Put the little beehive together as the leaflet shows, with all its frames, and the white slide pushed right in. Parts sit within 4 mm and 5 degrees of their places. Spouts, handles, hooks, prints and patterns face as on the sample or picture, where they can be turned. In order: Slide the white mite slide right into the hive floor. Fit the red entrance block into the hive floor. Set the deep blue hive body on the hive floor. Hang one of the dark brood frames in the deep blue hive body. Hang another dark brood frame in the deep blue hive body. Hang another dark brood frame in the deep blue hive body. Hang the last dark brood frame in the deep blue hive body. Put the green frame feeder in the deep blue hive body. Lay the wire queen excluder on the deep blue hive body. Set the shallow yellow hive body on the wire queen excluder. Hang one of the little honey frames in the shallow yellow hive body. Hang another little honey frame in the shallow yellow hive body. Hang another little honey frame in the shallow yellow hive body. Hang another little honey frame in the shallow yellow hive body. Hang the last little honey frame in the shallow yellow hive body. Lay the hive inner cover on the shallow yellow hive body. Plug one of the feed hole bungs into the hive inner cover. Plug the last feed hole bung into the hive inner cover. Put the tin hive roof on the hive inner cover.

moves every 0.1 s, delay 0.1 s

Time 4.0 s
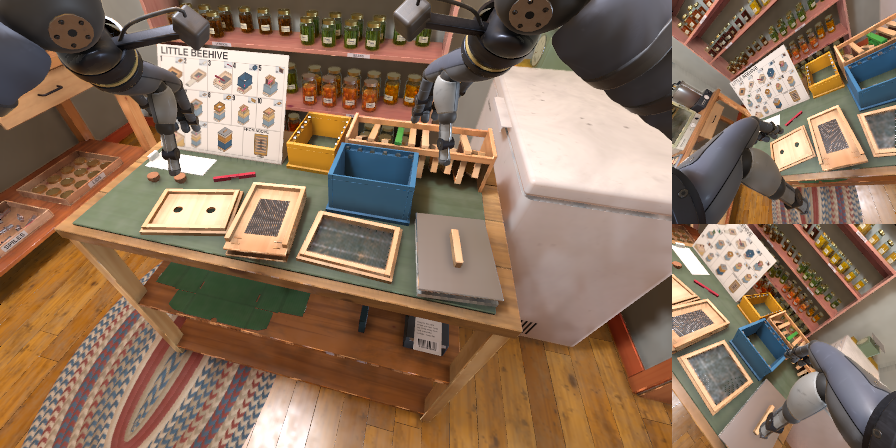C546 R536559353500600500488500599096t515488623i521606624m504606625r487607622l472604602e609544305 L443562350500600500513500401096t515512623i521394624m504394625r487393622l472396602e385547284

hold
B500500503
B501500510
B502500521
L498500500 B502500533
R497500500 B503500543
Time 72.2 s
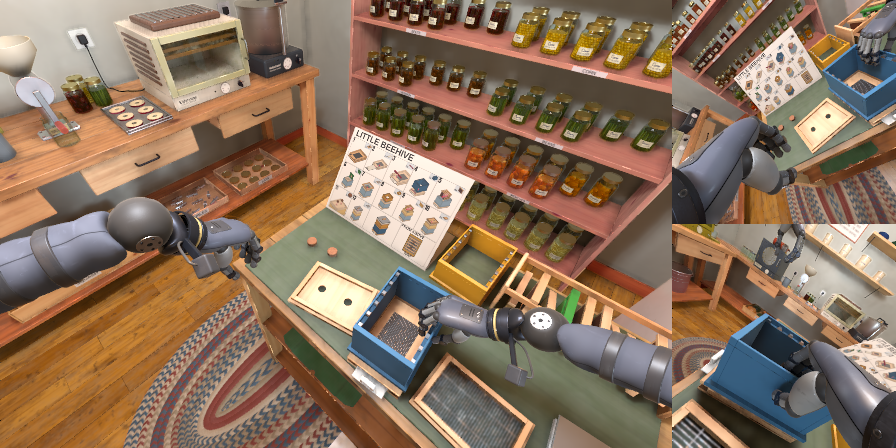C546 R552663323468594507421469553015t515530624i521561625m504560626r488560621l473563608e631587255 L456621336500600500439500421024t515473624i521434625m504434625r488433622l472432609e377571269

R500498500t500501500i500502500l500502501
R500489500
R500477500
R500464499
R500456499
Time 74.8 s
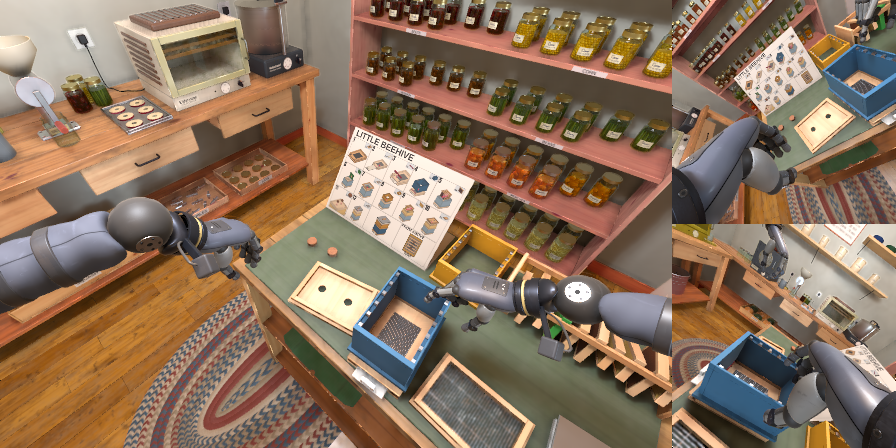C546 R561643327472596508421472554046t515505624i515589625m506543574r490540566l479539560e637566256 L456621337500600500439500421024t515473624i521434625m504434625r488433622l472432609e377571269

R544509518499503494500t500513500i500487500
R544509519499503494500t500511500i500488500
R545508519499503494500t500509500i500488500e499507500
R544508519499503494500t500508500i500489500
R544509518499503494500t500509500i500494500
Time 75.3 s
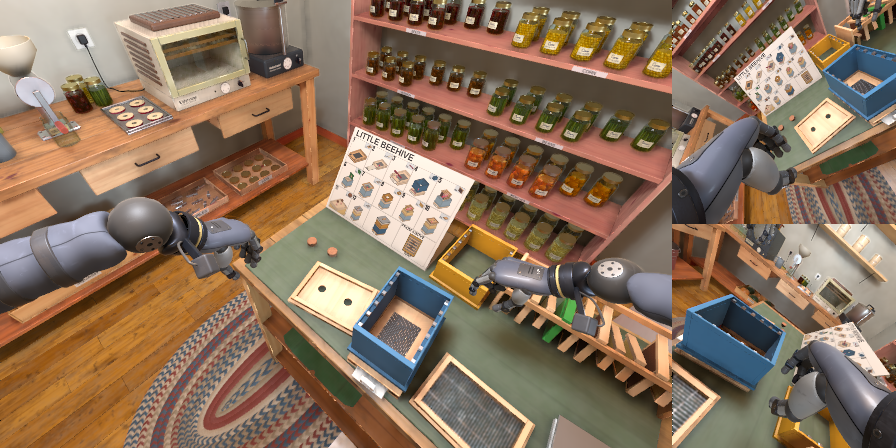C546 R584647337481598507421481559021t515521624i515572626m506543574r490540566l479539560e637567256 L456621336500600500439500421024t515473624i521434625m504434625r488433622l472432609e377571269

R544509519499503494500t500503500i500496500
R544511519498503493500t500504500
R544512519498503494500t501505498i501492498m500500499r500500499
R543513519499503494500t500501500i500498500m500501500r499500500
R542515518499503494500t499500500i500501500
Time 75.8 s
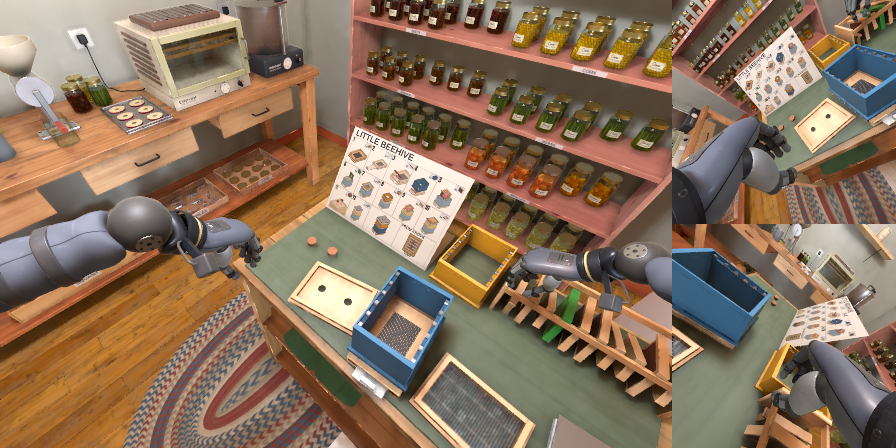C546 R611653348493600505424492564006t515531624i516561625m506543574r490540566l479539560e633577261 L456621336500600500439500421024t515473624i521434625m504434625r488433622l472432609e377571269

R542516518499503494500t499499501m500500501
R535514515499503495500
R525511511499502496500
R515507506
R506502502
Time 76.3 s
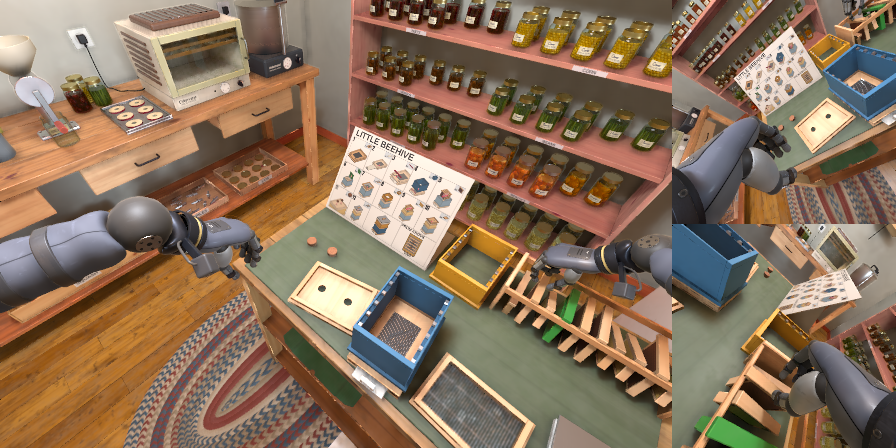C546 R629661356502600503426499567009t515530625i516564625m506543575r490540566l479539560e626586271 L456621336500600500439500421024t515473624i521434625m504434625r488433622l472432609e376571269

R501500500500500499500
hold
hold
R501502500
R501507500
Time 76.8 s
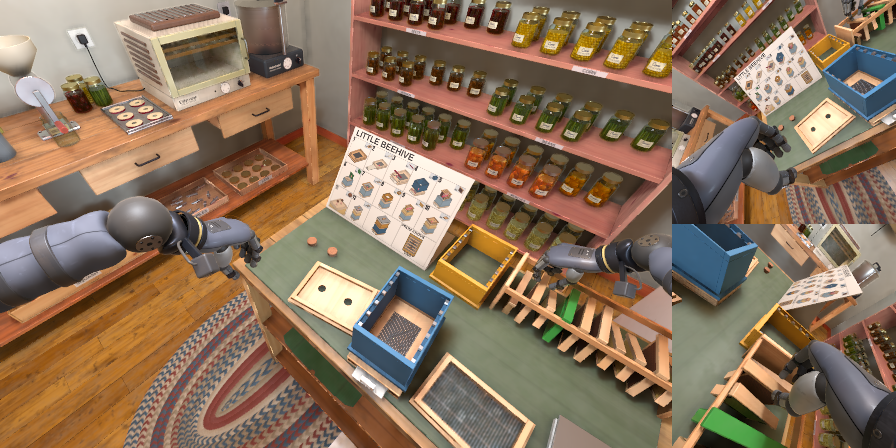C546 R630661356503600503426500567009t515530625i516564625m506543575r490540566l479539560e626586272 L456621337500600500439500421024t515473624i521434625m504434625r488433622l472432609e377571269

R500510499
R500510499500501499500
R500507500
hold
hold
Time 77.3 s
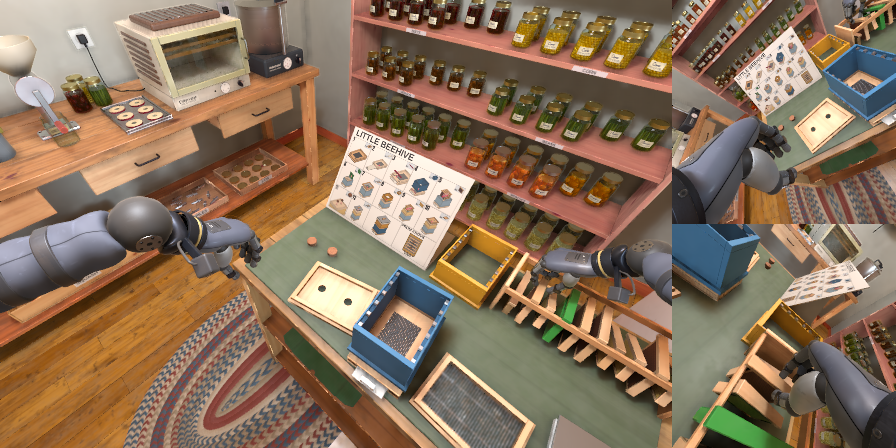C546 R630666356503600503427501568009t515530625i516564625m506543575r490540566l479539560e625588272 L456621336500600500439500421024t515473624i521434625m504434625r488433622l472432609e377571269

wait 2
Rt500506500i500496500
hold
Rt500506500i500496500
Rt501504499i500497499m500500499
Rt501508497i501492497m500500497r500500498l500500498
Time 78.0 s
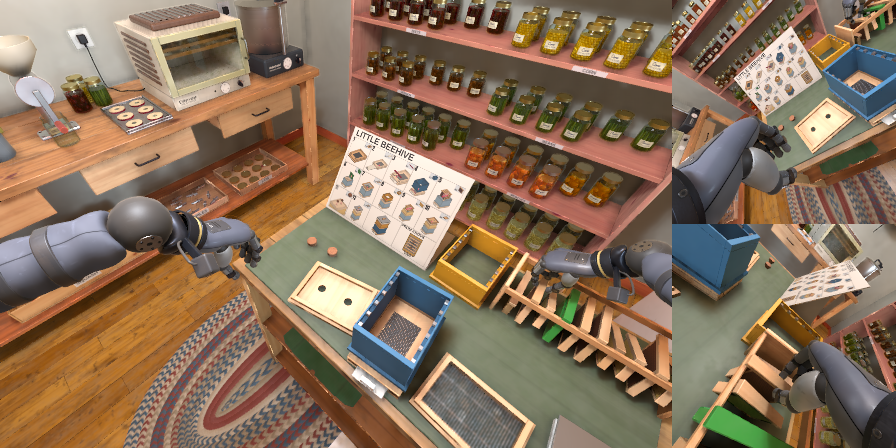C546 R630665356503600503427500568005t514533625i515563626m506543575r490540566l479539560e625588272 L456621337500600500439500421024t515473624i521434625m504434625r488433622l472432609e377571269

Rt502512496i502488496r501500497l501500497
R500499499501500499500t501512496m500500497
R499495498505500496500t501512496m500500497r500500497l501501497
R498492497508500492500m500500497r500500497
R497491496510500491500m500500497r500500497l500500498
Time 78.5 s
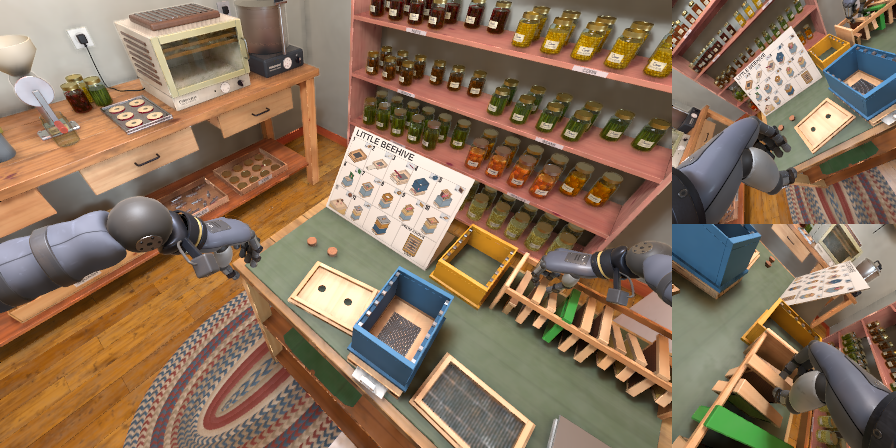C546 R630664356508599508427501568004t515534624i516562625m506544570r490540562l479540556e628585267 L456621336500600500439500421024t515473624i521434625m504434625r488433622l472432609e377571269

R497491497509500492500m500500497r500500497l500500498
R498489499505500495500
R499485501502500499500m500500497r500501497l500501498
R500478501
R500469500m500500497l500501498
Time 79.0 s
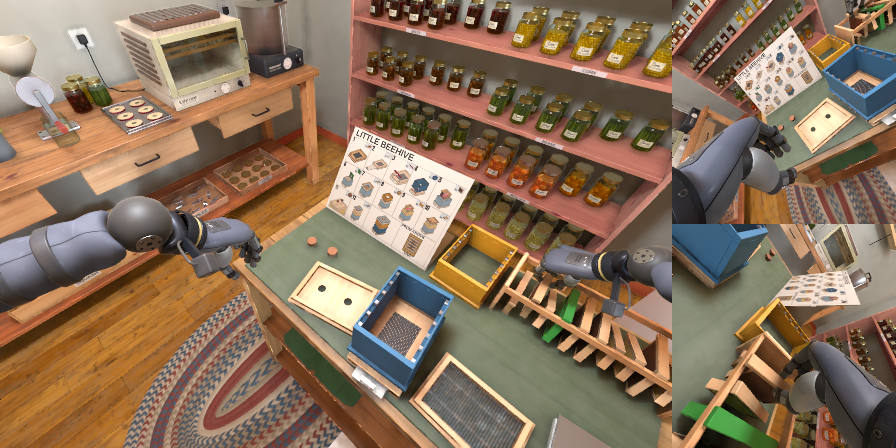C546 R630659356517597518427500568004t515534624i516562625m506544566r490540558l479540553e632579262 L456621337500600500439500421024t515473624i521434625m504434625r488433622l472432609e377571269

R500458499m500501498r499501499
R496452498500498500500
R486458494500493500500
R475469491500488500500m500501499r500502499l500501500
R467479488500484500500
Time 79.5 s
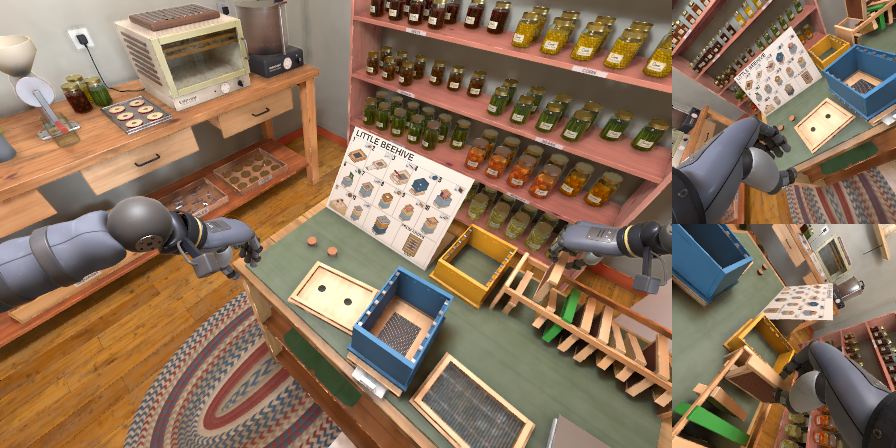C546 R626636354516597520422500563004t515534624i516562625m507545563r490541557l478541551e637561258 L456621337500600500439500421024t515473624i521434625m504434625r488433622l472432609e377571269

R463485487500482500500
R462488486500481500500
R462489486500481501500
R461490486500481501500
R461492486500482500500
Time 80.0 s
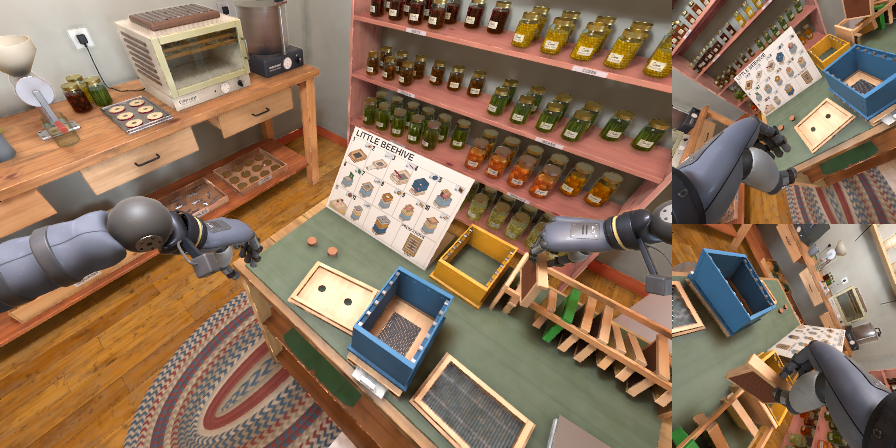C546 R605628347509597524405500533005t515534624i516562625m507546562r490543556l478542551e638557257 L456621337500600500439500421024t515473624i521434625m504434625r488433622l472432609e377571269

R462493486500482500500
R462494486499481500500
R462494486500481500500
R461495487500481500500
R461495487500482501500
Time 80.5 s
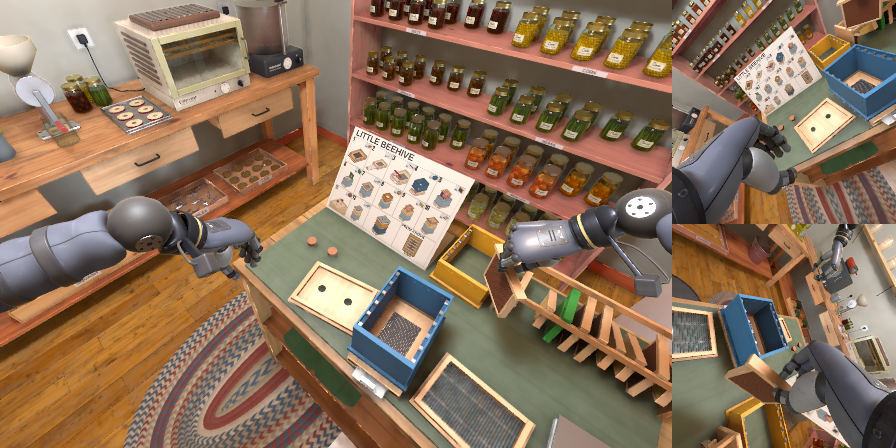C546 R584625339500596526400501497005t515534624i516562625m507546562r490543556l478542551e636564260 L456621336500600500439500421024t515473624i521434625m504434625r488433622l472432609e377571269

R461495486500482501500
R462495486500481500500
R462495487499481500500
R461496487499482500500
R461495487500482500500
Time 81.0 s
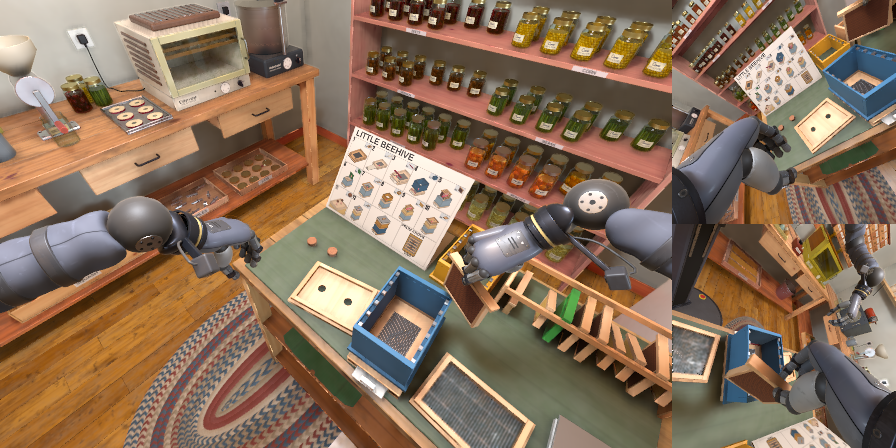C546 R562622331491597524407501463005t515534624i516562625m507546562r490543556l478542551e631577269 L456621337500600500439500421024t515473624i521434625m504434625r488433622l472432609e377571269

R462495486500481500500
R462496486500481500500
R461499487500482501500
R461505487500482501500
R465518488500483500500
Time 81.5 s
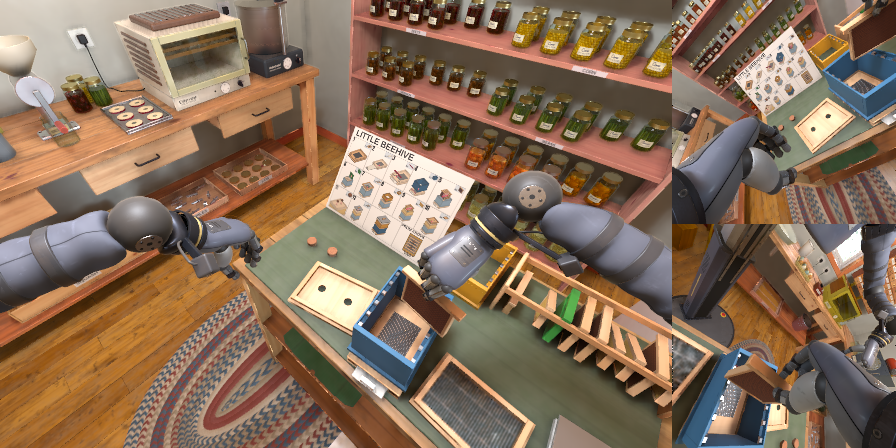C546 R541621323483596520426501433005t515534624i516562625m507546562r490543556l478542551e619589282 L456621336500600500439500421024t515473624i521434625m504434625r488433622l472432609e377571269

R471531490500486500500
R482538494500491500500
R493540497
R499537498
R501533499500500501500
